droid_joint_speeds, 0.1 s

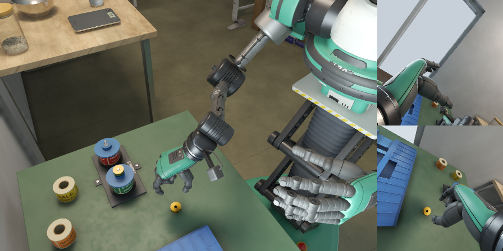R joints 45 14 -43 91 3 -97 68, 570 -96 87, 0 3 -100, 86 -51 -1, 31, tips 15 15 125, 15 79 126, 6 44 74, -10 40 66, -21 39 60. L joints 7 22 5 132 58 -34 53, 497 141 377, 41 -91 -2, -86 -38 -34, 96, tips 15 12 123, 21 -106 124, 4 -106 125, -13 -107 122, -28 -104 102. Torso joints 279. Camera 796 263 749, -43 -56 -71, -79 61 0

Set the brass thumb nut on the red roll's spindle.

[0.00, -0.04, -0.02, -0.03, -0.03, 0.01, 0.02, 0.68, 0.000, 0.000, 0.000, 0.000, 0.000, 0.000, 0.000, 0.000, 0.000, 0.000, 0.000, 0.000, 0.000, 0.000, 0.000, 0.00, 0.01, 0.01, -0.01, 0.01, 0.00, -0.01, 0.00, 0.000, 0.000, 0.000, 0.000, 0.000, 0.000, 0.000, 0.000, 0.000, 0.000, 0.000, 0.000, 0.000, 0.000, 0.000, 0.000]
